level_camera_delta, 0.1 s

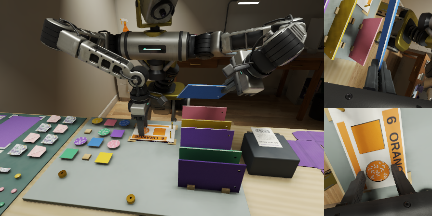R -82 418 581, 0 100 0, -13 0 -99, 50. L 194 238 535, -28 72 64, -7 -67 74, 3. Base. Camera 445, -1 49 87, 100 2 0

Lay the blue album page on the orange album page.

R500484500500499500540 L498501501514495504497 B500500500
